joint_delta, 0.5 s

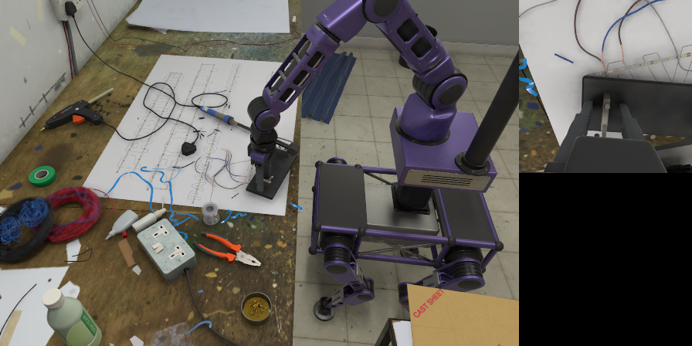R joints -23 38 2 103 -2 39 44, 471 206 30, -1 0 -100, -30 -95 0, 35. Torso joints 83. Camera 379 970 860, 9 -69 -72, -99 -13 0

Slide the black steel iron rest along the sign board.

R500500500500500500500465
